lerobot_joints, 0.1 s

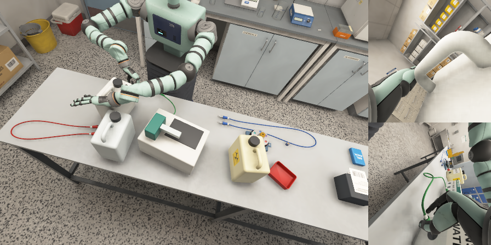R joints 72 44 -59 112 84 -65 -4, 473 9 55, 42 4 -91, -9 100 0, 11, tips 13 23 104, 13 56 105, 5 37 62. L joints 87 29 -56 45 120 -44 -25, 726 10 143, 27 -37 -89, -55 70 -46, 25, tips 48 -87 63, 23 -121 81, 4 -129 86. Torso joints 237. Base. Camera 989 527 853, -50 -18 -85, -48 87 11
{"right_j1.pos": 71.8, "right_j2.pos": 44.0, "right_j3.pos": -59.5, "right_j4.pos": 112.1, "right_j5.pos": 84.4, "right_j6.pos": -64.8, "right_j7.pos": -4.4, "right_grip.pos": 13, "right_thumb_x.pos": 12.5, "right_thumb_y.pos": 22.7, "right_thumb_z.pos": 104.4, "right_index_x.pos": 12.8, "right_index_y.pos": 55.7, "right_index_z.pos": 105.2, "right_middle_x.pos": 5.1, "right_middle_y.pos": 36.5, "right_middle_z.pos": 62.3, "left_j1.pos": 87.0, "left_j2.pos": 29.2, "left_j3.pos": -56.4, "left_j4.pos": 44.7, "left_j5.pos": 119.5, "left_j6.pos": -43.6, "left_j7.pos": -25.1, "left_grip.pos": 31, "left_thumb_x.pos": 47.7, "left_thumb_y.pos": -86.9, "left_thumb_z.pos": 62.6, "left_index_x.pos": 22.8, "left_index_y.pos": -120.7, "left_index_z.pos": 81.0, "left_middle_x.pos": 3.8, "left_middle_y.pos": -128.9, "left_middle_z.pos": 85.9, "t1.pos": 237.3, "forward.pos": 0.0, "left.pos": 0.0, "turn_left.pos": 0.0}

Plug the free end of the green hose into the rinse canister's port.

{"right_j1.pos": 71.7, "right_j2.pos": 43.8, "right_j3.pos": -59.6, "right_j4.pos": 111.9, "right_j5.pos": 84.2, "right_j6.pos": -64.7, "right_j7.pos": -4.6, "right_grip.pos": 10, "right_thumb_x.pos": 12.5, "right_thumb_y.pos": 25.8, "right_thumb_z.pos": 103.4, "right_index_x.pos": 12.8, "right_index_y.pos": 52.7, "right_index_z.pos": 104.2, "right_middle_x.pos": 5.1, "right_middle_y.pos": 36.6, "right_middle_z.pos": 62.9, "left_j1.pos": 87.0, "left_j2.pos": 29.2, "left_j3.pos": -56.4, "left_j4.pos": 44.6, "left_j5.pos": 119.5, "left_j6.pos": -43.6, "left_j7.pos": -25.1, "left_grip.pos": 31, "left_thumb_x.pos": 47.7, "left_thumb_y.pos": -87.2, "left_thumb_z.pos": 62.8, "left_index_x.pos": 22.7, "left_index_y.pos": -120.8, "left_index_z.pos": 80.9, "left_middle_x.pos": 3.2, "left_middle_y.pos": -128.7, "left_middle_z.pos": 85.2, "t1.pos": 237.3, "forward.pos": 0.2, "left.pos": 0.0, "turn_left.pos": 0.0}
